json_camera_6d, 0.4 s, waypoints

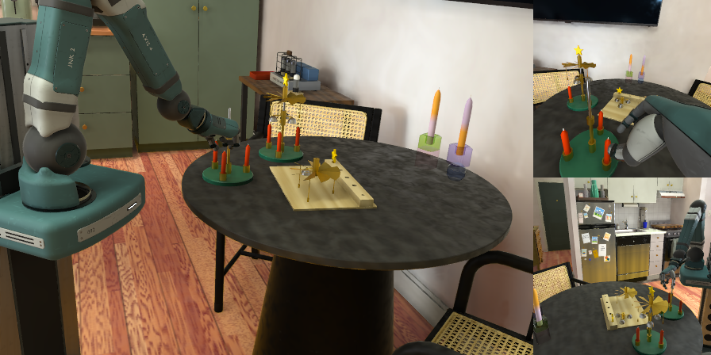R -113 -83 1396, -7 52 85, 99 -9 13, 12, tips 15 28 124, 16 66 125, 6 44 74. Base. Camera 1296, 5 -93 -36
{"arm": {"position": [-0.113, -0.083, 1.396], "rotation": [-0.145, -0.851, 0.504, 0.987, -0.091, 0.131], "gripper": 0.012, "thumb": [0.015, 0.028, 0.124], "index": [0.016, 0.066, 0.125], "middle": [0.006, 0.044, 0.074]}, "base": [0.000, 0.000, 0.000]}

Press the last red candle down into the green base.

{"arm": {"position": [-0.118, -0.069, 1.418], "rotation": [-0.165, -0.851, 0.499, 0.983, -0.100, 0.156], "gripper": 0.012, "thumb": [0.015, 0.028, 0.124], "index": [0.015, 0.067, 0.125], "middle": [0.006, 0.044, 0.074]}, "base": [0.000, 0.000, 0.000]}
